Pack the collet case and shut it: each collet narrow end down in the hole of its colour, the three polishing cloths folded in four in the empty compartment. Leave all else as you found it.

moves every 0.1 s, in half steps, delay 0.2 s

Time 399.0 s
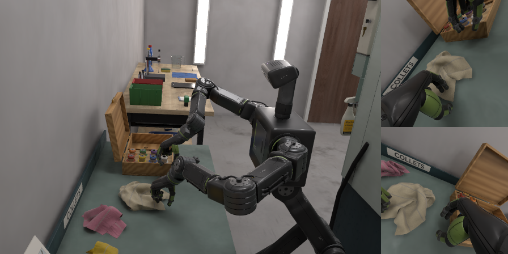C520 R485669593497599483402500520034t515522624i524571625m507572625r490540566l478539559e523600670 L487686545505600503584497446034t515478624i524429625m506429625r490459566l479460559e544626466

hold
hold
L503496499
R503498499
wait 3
L502508501
L502516501
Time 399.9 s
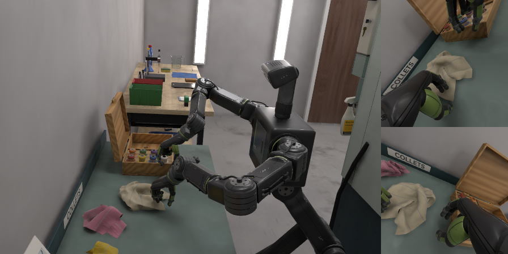C520 R485669593497599483402500520034t515522624i524571625m507572625r490540566l478539559e523600670 L487685545505600503584497446034t515478624i524429625m506429625r490459566l479460559e544626466

L504520502
L501520503
L501518503
L502516501
L502512501
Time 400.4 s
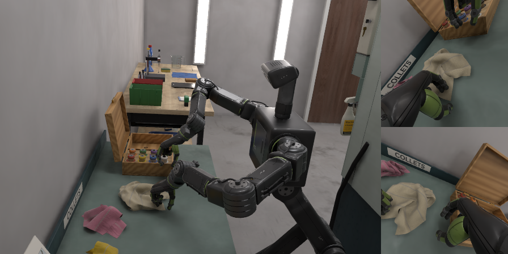C520 R485669593497599483402500520034t515522624i524571625m507572625r490540566l478539559e523600670 L487691546505600503584497446034t515478624i524429625m506429625r490459566l479460559e544629466

L502508501
Li500499501
hold
Li500498501m501499501
hold
Lt500495500i500504500m500503501
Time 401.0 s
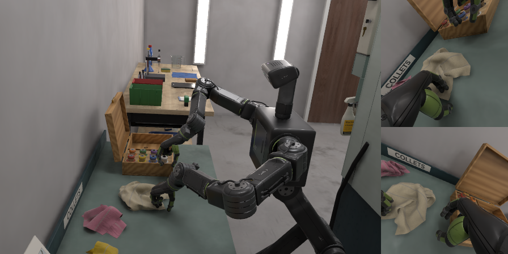C520 R485669593497599483402500519034t515522624i524571625m507572625r490540566l478539559e523600670 L486692546504600504584498446033t515478624i524431625m507430625r490459566l479460559e544629466

Lm500504500
Li500504500m500504500
Lt500496500i500504500m500504500
Lt500496500i500504500m500504500
Li500504500
Lt500496500i500504500m500504500
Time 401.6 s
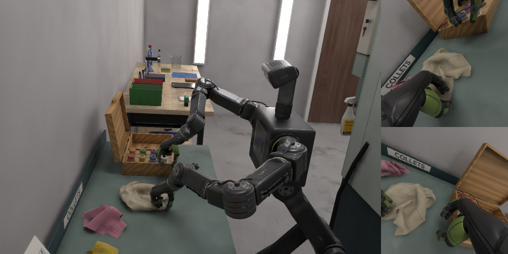C520 R485669593497599483402500520034t515522624i524571625m507572625r490540566l478539559e523600670 L486692546504600504584499446020t515471624i524436625m506436625r490459566l479460559e544629466

Lt500496500m500503501
Lt500496500i500503501m500503501
Lt500496500i500503501m500504501
Lt500496500i500504500m500504500
Lt500496500i500505500m500505500
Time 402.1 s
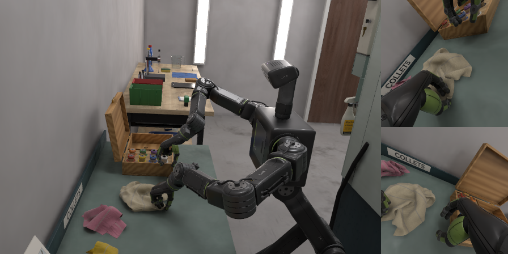C520 R485669593497599483402500519034t515522624i524571625m507572625r490540566l478539559e523600670 L486692546504600504584498446010t515466624i524441625m506441625r490459566l479460559e544629466

Lt500496500i500505500m500505500
Lt500496500i500505500m500504500
Lt500495500i500505500m500505500
Lt500494500i500505499m500505500
Lt500496500i500505499m500505500
